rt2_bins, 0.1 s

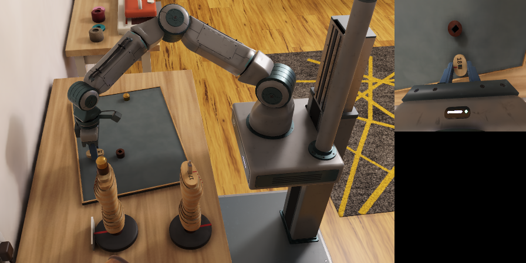R 654 72 42, 1 1 -100, -2 100 1, 32. Base. Camera 438 1070 1014, -9 -73 -67, -99 11 1

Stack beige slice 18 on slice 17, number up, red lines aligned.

0 122 133 149 128 128 118 191 128 128 128
